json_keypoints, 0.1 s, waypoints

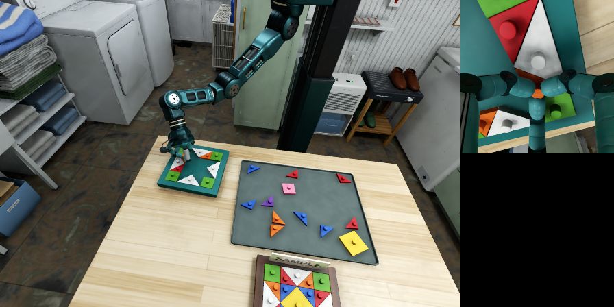R 482 402 26, 0 0 -100, 45 -89 0, 9, tips 0 -12 136, 12 7 136, -11 6 136. Base. Camera 325 1042 732, -4 -69 -73, -100 1 4
{"arm": {"points": [482.0, 401.9, 145.5, 475.6, 414.6, 25.5, 488.6, 389.2, 25.5], "thumb": [0.0, -11.9, 135.5], "index": [11.7, 6.8, 135.6], "middle": [-10.7, 6.2, 136.1]}, "base": [0.0, 0.0, 0.000]}

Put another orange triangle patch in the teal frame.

{"arm": {"points": [482.9, 401.8, 146.3, 475.9, 416.0, 26.3, 490.2, 387.4, 26.3], "thumb": [0.0, -14.2, 135.6], "index": [13.7, 7.8, 135.7], "middle": [-12.8, 7.2, 136.2]}}
